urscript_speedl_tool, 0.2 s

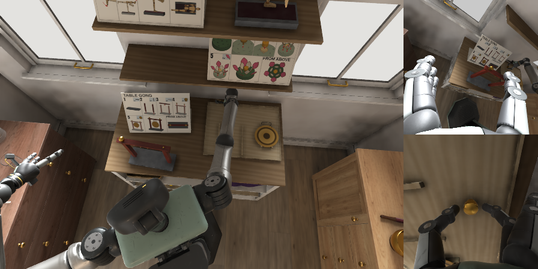R 176 1444 788, -1 100 0, 10 0 99, 42, tips 0 -31 145, 23 101 130, 0 29 146, -23 102 129. L -676 974 315, 20 58 79, 91 -42 8, 126, tips 0 76 145, 23 -74 147, 0 -74 147, -23 -74 147. Base. Camera 1479, 0 92 39, 100 0 0

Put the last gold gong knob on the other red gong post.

speedl(in_tool([0.000, 0.002, 0.002, 0.00, 0.00, 0.00]), a=5) # right
rq_move(179) # right
set_thumb([0.000, 0.019, 0.004]) # right
set_index([0.000, 0.000, 0.000]) # right
set_middle([0.000, -0.016, 0.000]) # right
set_ring([0.000, 0.000, 0.000]) # right
speedl(in_tool([0.000, 0.000, 0.000, 0.00, 0.00, 0.00]), a=5) # left
rq_move(0) # left
set_thumb([0.000, 0.000, 0.000]) # left
set_index([0.000, 0.000, 0.000]) # left
set_middle([0.000, 0.000, 0.000]) # left
set_ring([0.000, 0.000, 0.000]) # left
set_base([0.000, 0.000, 0.00])
